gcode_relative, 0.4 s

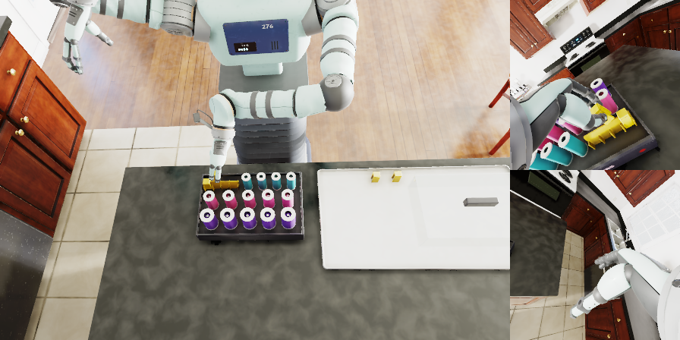R 327 -358 466, 0 0 -100, 83 -56 0, 81, tips 13 -10 103, 18 89 104, 3 90 105. L 466 -134 126, 19 -26 -95, -98 -6 -18, 13, tips 13 -26 104, 18 -51 105, 3 -52 105. Base. Camera 952 82 1046, -47 -9 -88, -2 100 -10

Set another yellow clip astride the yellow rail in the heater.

T2 G91 G1 X0.4 Y-0.1 Z-8.1 A0.0 B0.0 C0.3 S0.1
